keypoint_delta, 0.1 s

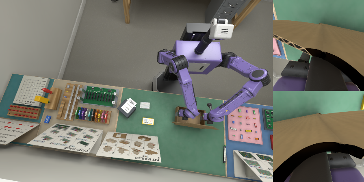R 340 1149 141, -8 100 2, -99 -8 14, 62. L 527 1144 110, 7 100 -2, -99 7 16, 47. Base. Camera 1243, -2 96 29, 100 2 0

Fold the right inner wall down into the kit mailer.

R458475508529500516478500479 L556478502499498478490499480 B500500500
